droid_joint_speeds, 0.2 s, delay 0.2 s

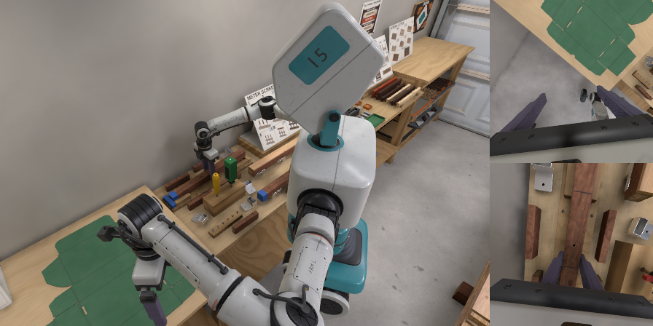R joints 79 29 -96 61 -95 78 -29, 574 -246 50, -3 -5 -100, -88 47 0, 38. L joints 4 110 13 105 114 -101 38, 346 455 358, 0 0 -100, 33 -94 0, 128. Torso joints 356. Base. Camera 63 718 1020, 25 -72 -64, -95 -32 -1

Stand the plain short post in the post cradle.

[-0.07, 0.09, 0.02, 0.07, 0.00, -0.14, -0.03, 0.78, 0.01, -0.01, 0.00, 0.00, 0.00, 0.00, 0.00, 0.00, 0.000, 0.000, 0.000, 0.00]
